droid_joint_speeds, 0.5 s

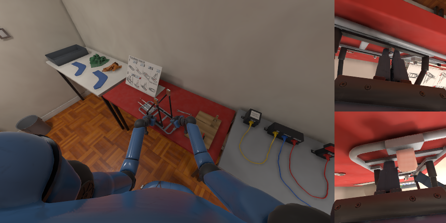R joints -18 19 71 32 -57 -49, 615 59 24, 38 59 -71, -84 55 0, 0. L joints 5 3 93 18 -51 -24, 613 208 36, 72 -18 -67, 24 97 0, 9. Torso joints 645. Base. Camera 102 12 805, 61 10 -78, 17 -99 0

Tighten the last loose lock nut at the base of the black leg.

[0.00, 0.00, 0.00, 0.00, 0.00, 0.00, 1.00, 0.36, 0.44, -0.58, 0.87, -0.85, -1.61, 1.00, 0.000, 0.000, 0.000, 0.000]
